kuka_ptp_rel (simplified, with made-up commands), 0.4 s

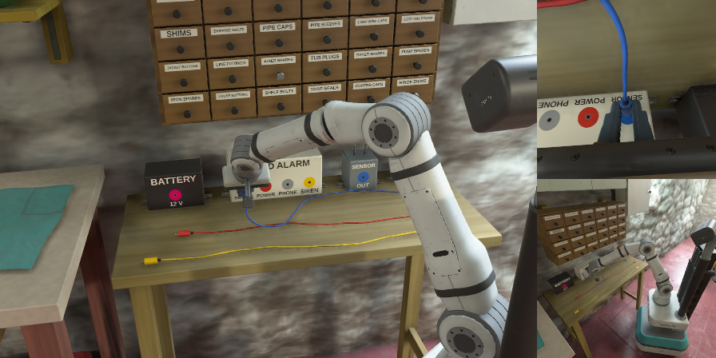R joints -11 22 95 -44 40 73, 705 26 50, 55 -35 -76, 54 84 0, 13. Torso joints 190. Base. Camera -293 785 694, 69 -58 -44, -66 -75 -3

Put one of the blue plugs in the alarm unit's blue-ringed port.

PTP_REL {A1 0.96, A2 1.19, A3 -1.82, A4 0.90, A5 -0.13, A6 -1.69}
GRIP(0.5)
